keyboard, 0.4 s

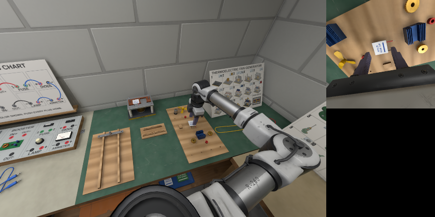R 178 540 476, 0 100 0, 15 0 -99, 52. Base. Camera 590, 0 69 72, 100 0 0

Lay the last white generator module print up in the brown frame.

> f5
